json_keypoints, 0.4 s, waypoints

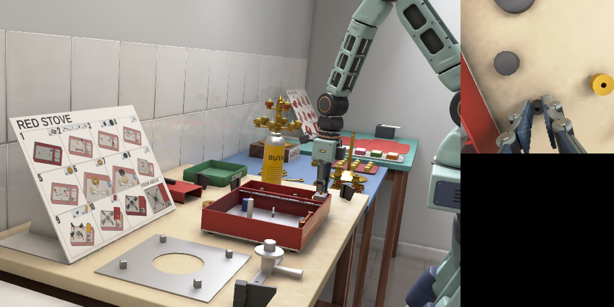R 386 -77 843, 1 0 -100, -8 -100 0, 16. Base. Camera 110 1331 1236, 37 -91 -19, -92 -39 8
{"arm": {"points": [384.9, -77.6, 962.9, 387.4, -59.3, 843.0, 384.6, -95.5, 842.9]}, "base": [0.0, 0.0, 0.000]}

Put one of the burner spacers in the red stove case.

{"arm": {"points": [386.4, -72.4, 1013.5, 388.2, -58.0, 893.5, 387.2, -86.2, 893.5]}, "base": [0.0, 0.1, 0.000]}
